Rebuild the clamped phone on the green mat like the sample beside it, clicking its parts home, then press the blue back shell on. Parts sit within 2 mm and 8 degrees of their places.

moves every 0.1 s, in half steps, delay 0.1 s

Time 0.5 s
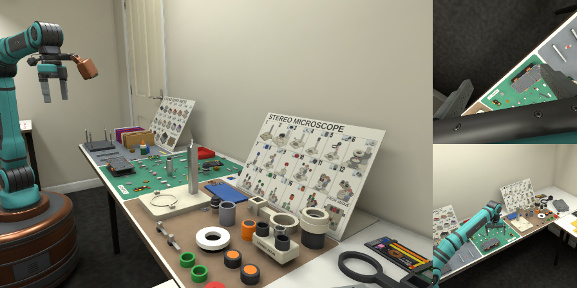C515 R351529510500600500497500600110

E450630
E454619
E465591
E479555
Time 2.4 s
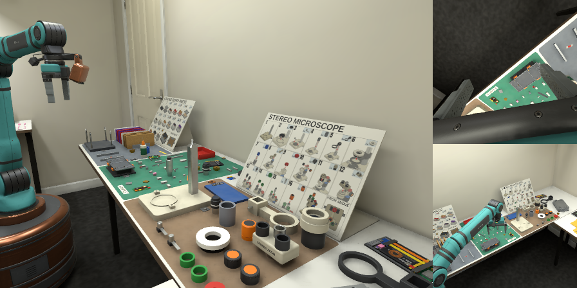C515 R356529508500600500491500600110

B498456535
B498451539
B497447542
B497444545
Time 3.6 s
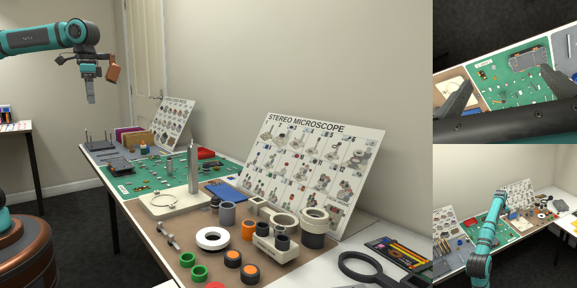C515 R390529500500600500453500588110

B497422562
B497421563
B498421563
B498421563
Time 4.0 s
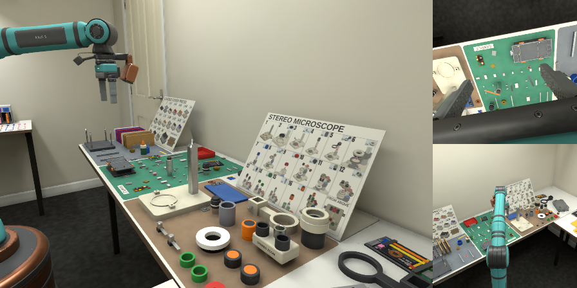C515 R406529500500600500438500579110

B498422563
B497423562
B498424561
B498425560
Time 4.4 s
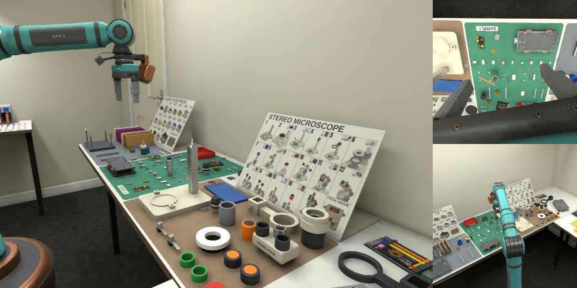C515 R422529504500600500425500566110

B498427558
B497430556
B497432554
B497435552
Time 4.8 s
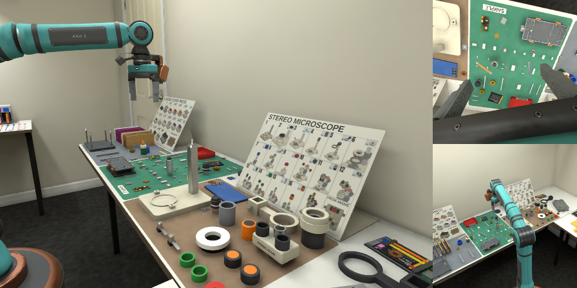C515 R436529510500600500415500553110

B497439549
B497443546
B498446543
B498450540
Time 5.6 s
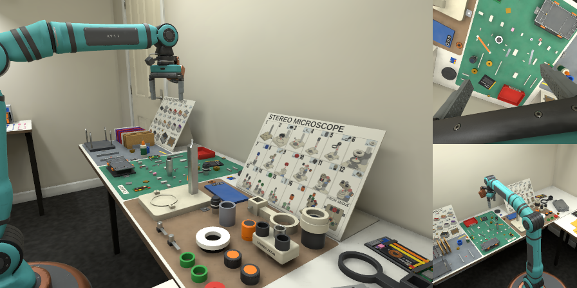C515 R454529523500600500405500530110

B499474521
B499479517
B499485512
B499490508
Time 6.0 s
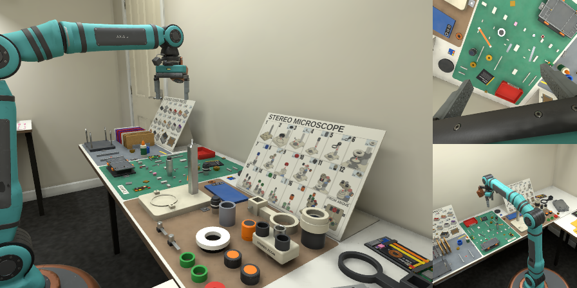C515 R458529527500600500403500524110

hold
hold
hold
hold
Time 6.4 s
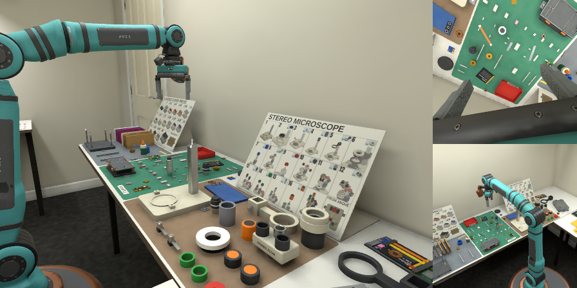C515 R458529528500600500403500522110

hold
R499514486500508500487
R498534474500518500474
R497568453500534500500
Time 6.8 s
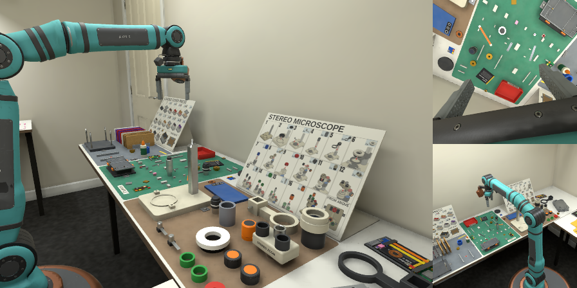C515 R458530528500600500403500524095

R494598439500546500486
R487630431500558500500
R478652431500562500487
R465668444499562498500
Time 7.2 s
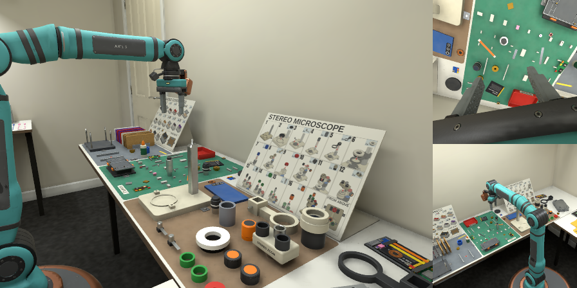C515 R458545519499600500411499546060

R454674460499560498487
R444670478499552498500
R438660494500546500486
R439638503501536499500
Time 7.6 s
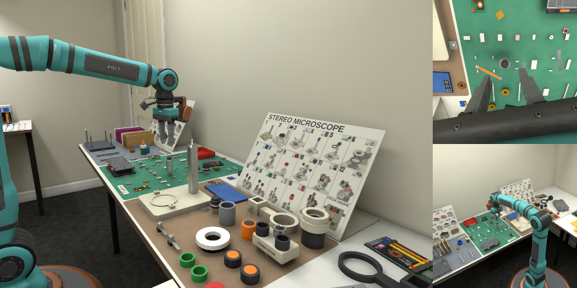C515 R452572513500600500430500571034

R445612509501528499487
R457582511501518498500
R467560510500514500500
R477540508
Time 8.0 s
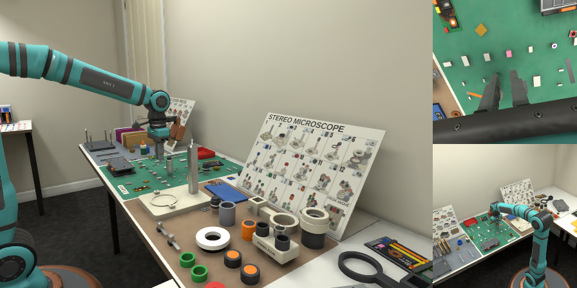C515 R444589515500600500441500581018

R482528504500506500500
R486518502
R489514502
R494506501500502500500
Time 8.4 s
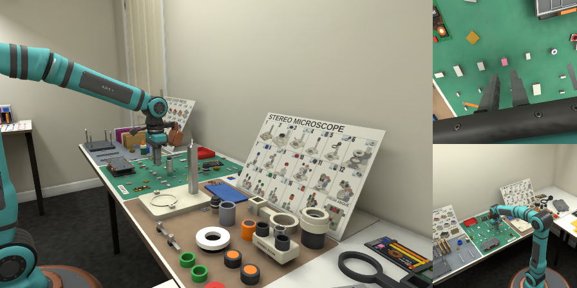C515 R441594516500600500444500583018

R497502501
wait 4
R497496498
hold
hold
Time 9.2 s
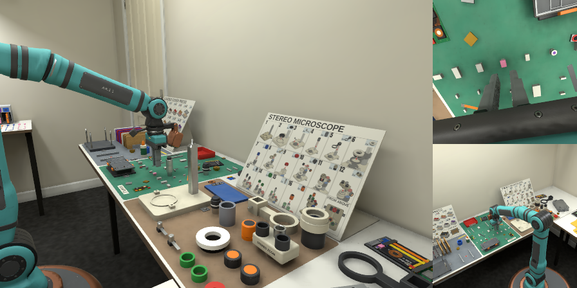C515 R441595516500600500444500583018

R497508498
R497522498
R498530499
R498532499
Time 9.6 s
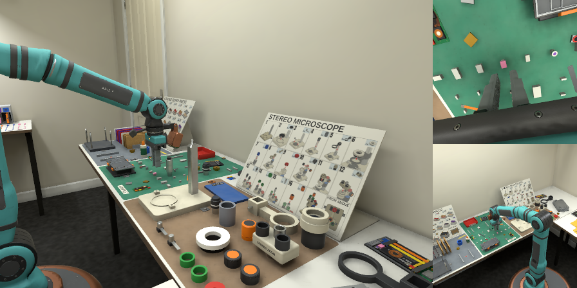C515 R441596516500600500444500583018

R498528499
R498522499
R498516499
R498510499
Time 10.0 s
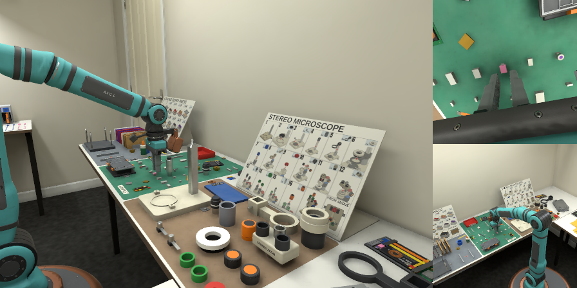C515 R441601516500600500444500583018

R498506499
hold
hold
hold
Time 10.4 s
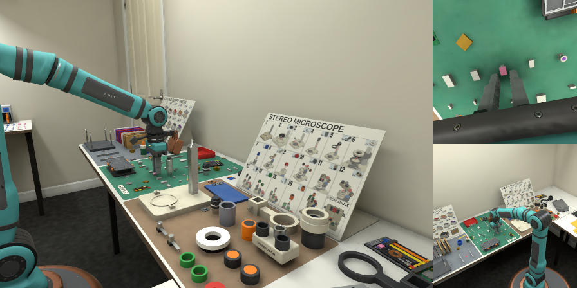C515 R441603516500600500444500583018

R498498499500500500490
hold
hold
hold
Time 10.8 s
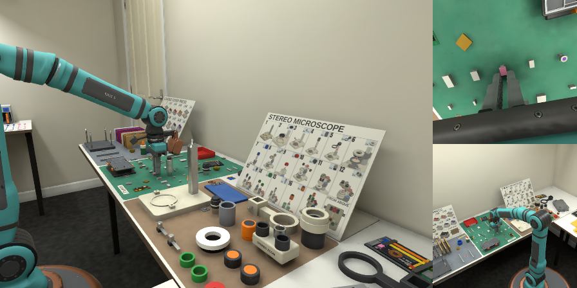C515 R441603516500600500444500583009

R498494499
R498480499
R493460500
R469438503
R440426508
R405440513
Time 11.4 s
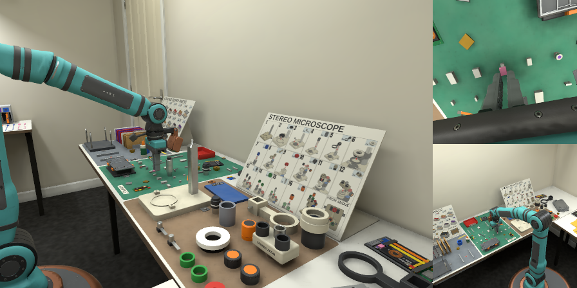C515 R440599516500600500444500583009

R382464518
R382486517
R398496516
R420498511502500501500
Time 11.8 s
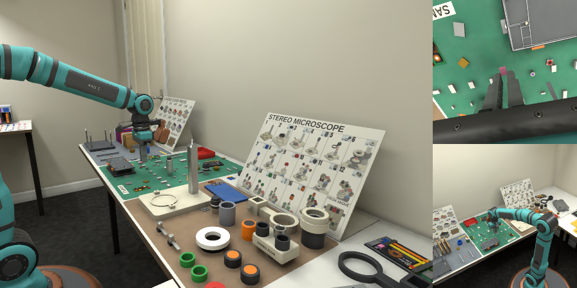C515 R425592518500600500444501583009

R440500508
R455498506
R466498504
R476498503
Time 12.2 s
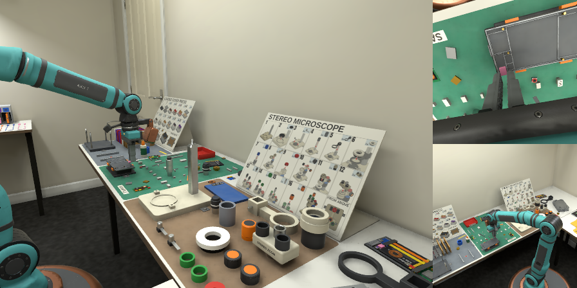C515 R414592520500600500444500583009

R484498502
hold
hold
hold
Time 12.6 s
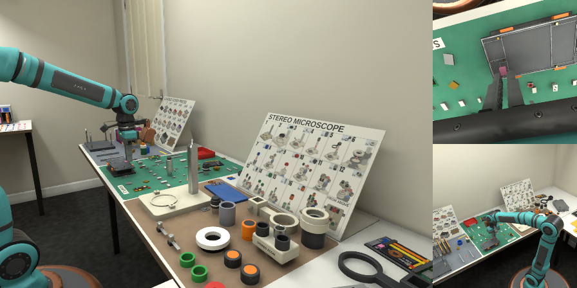C515 R411592521500600500444500583009

R498498499
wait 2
R500510500
R500518500
R500524500
R500524500
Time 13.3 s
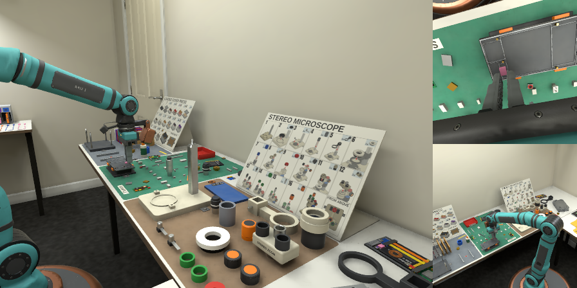C515 R411594521500600500444500583009

R500520500
R500514500
R498508499
R498502499500500500504
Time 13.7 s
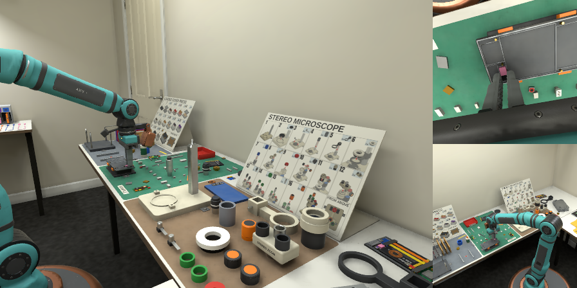C515 R411597521500600500444500583009

hold
hold
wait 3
R501482498
R507468504
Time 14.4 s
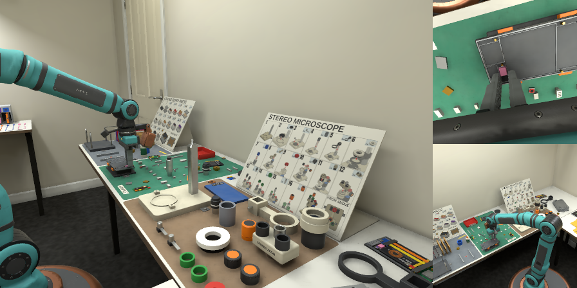C515 R411597521500600500444500583013

R529470522
R553482543500500500503
R565498553
R566506552500500500505
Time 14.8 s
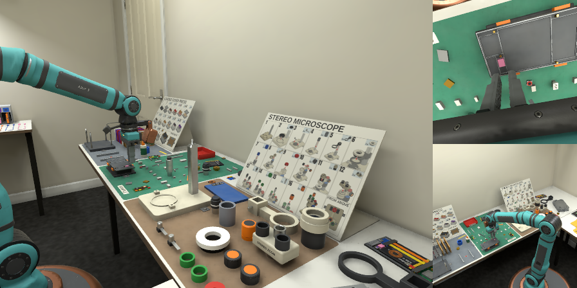C515 R414593524500600500444500583013

R554506541
R542506531
R529504522
R520502516
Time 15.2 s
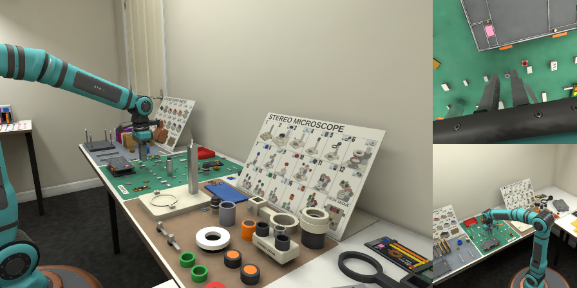C515 R424595531499600500444500583018

R514500512
R509500508
R506500506
hold
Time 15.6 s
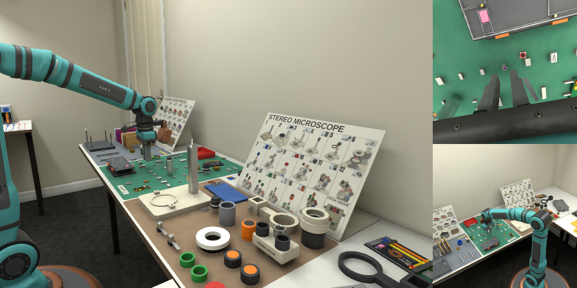C515 R427595533500600500444500583018

R500498500
hold
hold
R498510499
R498522499
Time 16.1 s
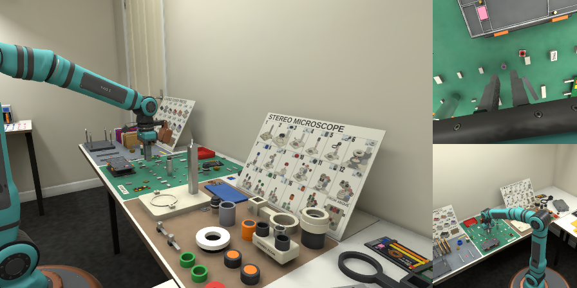C515 R427595534500600500444500583018

R498532499
R499532497
R499528497
R498522499
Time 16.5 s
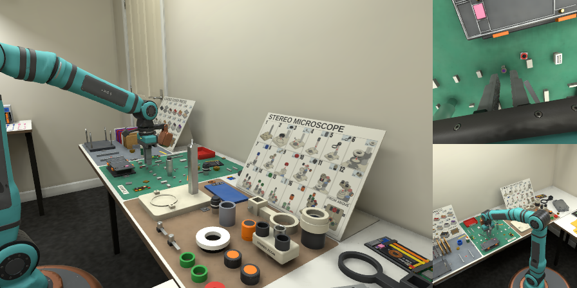C515 R427600534500600500444500583018

R498516499
R498512499
hold
hold
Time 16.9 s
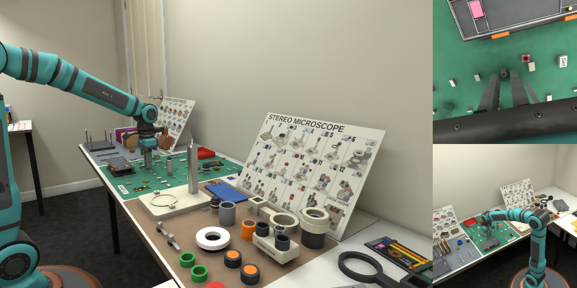C515 R427603534500600500444500583018

hold
hold
R498498499500500500497
hold
R498498499500500500497
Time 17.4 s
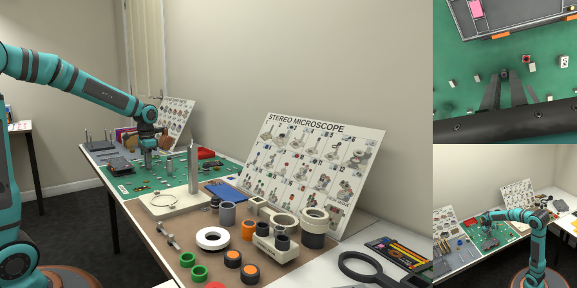C515 R427603534500600500444500583015

hold
R498496499500500500497
hold
R498496499501500498497
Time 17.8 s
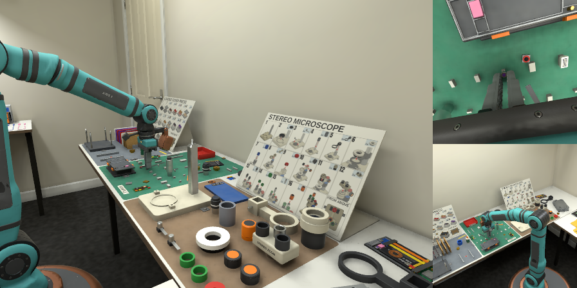C515 R427603534500600500444500583009

hold
R498496499
R498480499500500500500
R495462497
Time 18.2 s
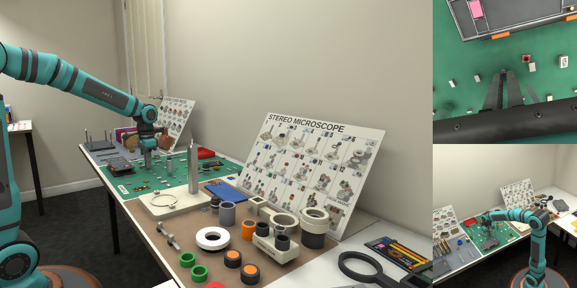C515 R427603534500600500444500583009

R478440483
R461430469
R446442454
R440462450
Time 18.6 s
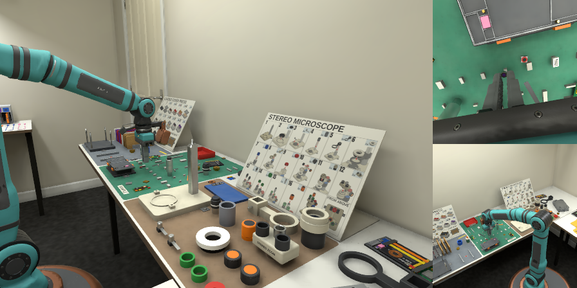C515 R424595531500600500444500583009

R445484456
R455494463
R466498472
R474500478
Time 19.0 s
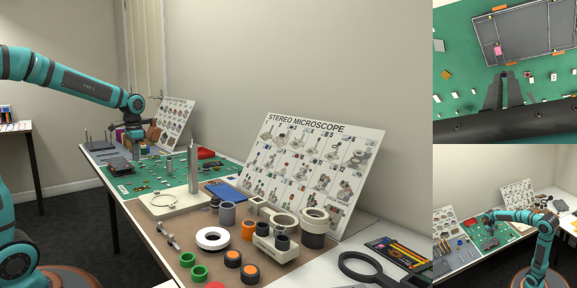C515 R416592525500600500444500583009

R481498485
R486498488
hold
hold
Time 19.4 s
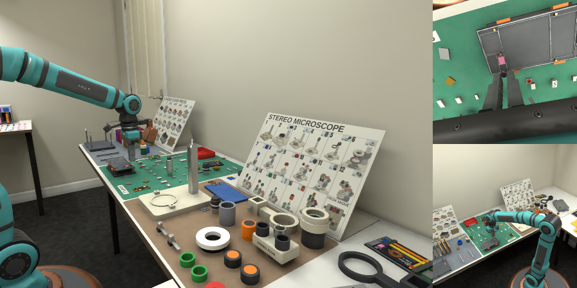C515 R413592523500600500444500583009

hold
hold
R498508499
R499518497
R498524499
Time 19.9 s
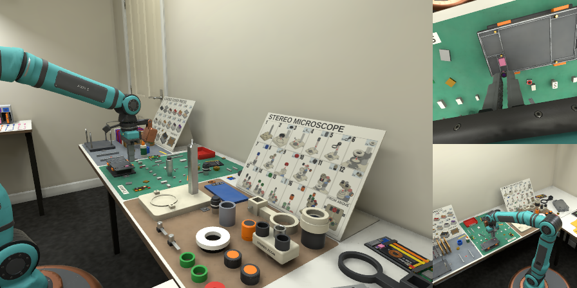C515 R413593522500600500444500583009

R498522499
R498516499
R498512499
hold
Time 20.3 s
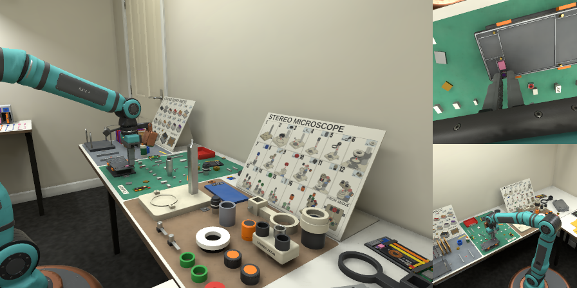C515 R413596522500600500444500583009

R499502497500500500505
hold
hold
hold
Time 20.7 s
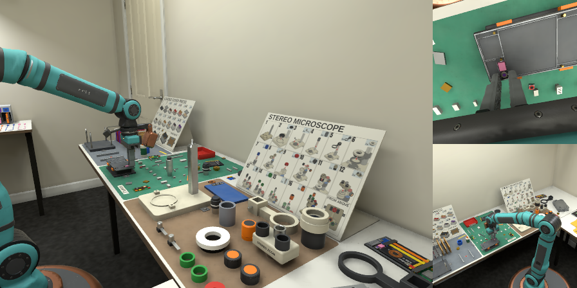C515 R413597522500600500444500583014

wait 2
R500494500
R498488499
R497486498
R495486497
hold
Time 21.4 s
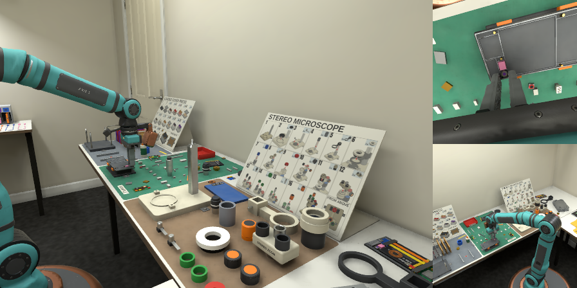C515 R413596522500600500444500583014

hold
hold
R498496499500500500486
hold
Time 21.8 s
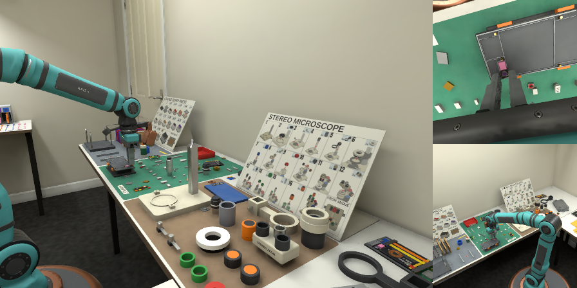C515 R413595522500600500444500583014

hold
hold
R499502497
R499508497
R499514497
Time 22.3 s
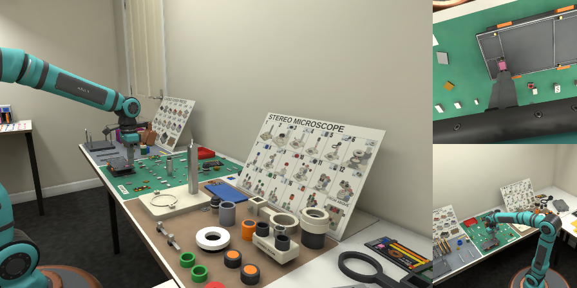C515 R413595522500600500444500583000

R498518499
R498518499
R498522499
R498522499
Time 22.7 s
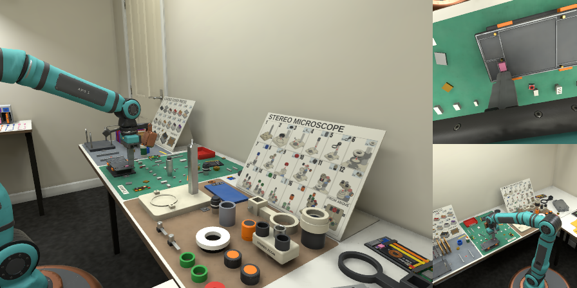C515 R413597522500600500444500583000

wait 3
R498506499
R498490499500498500500
R497476505500488500500
R494464513501472498500
R491468523501448498500
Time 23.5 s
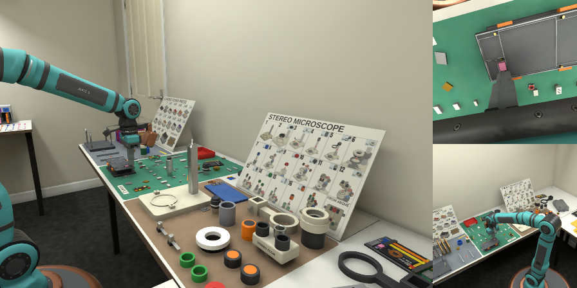C515 R413596522500600500443500582000

R489478534501426498500
R488492542500410500500
R488498548500400500510
R487500550501396502507
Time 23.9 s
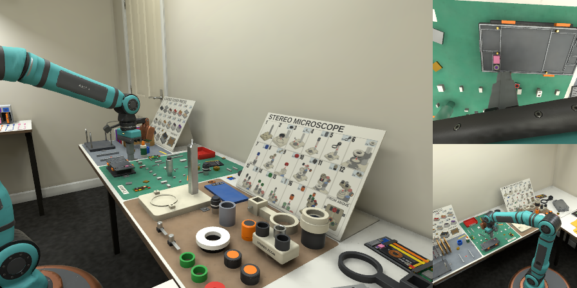C515 R411592527501600500420500560000

R484502550501396502504
R485502549501396502500
R485502551500396500503
R487502549500396500500
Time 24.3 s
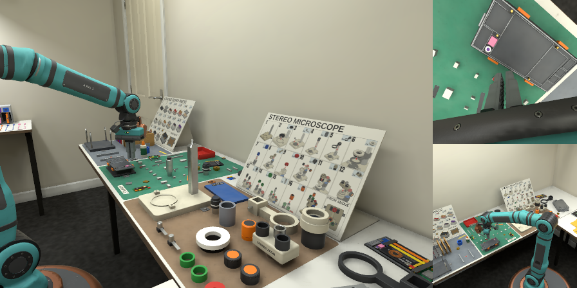C515 R409593534500600500400500510005

R486500551500394500503
R485502550500394500500
R486502550500394500500
R486502551502396501500
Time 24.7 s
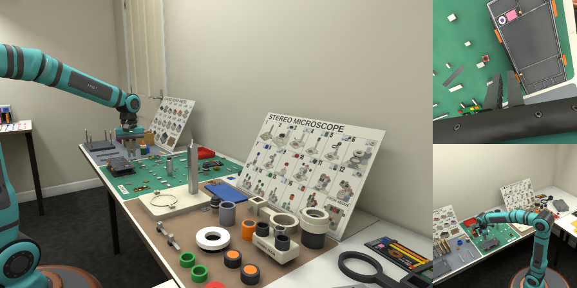C515 R408593542500600500410500456009

R486500549502396501504
R487502550501396501500
R485502551500396500500
R487502551500396500500
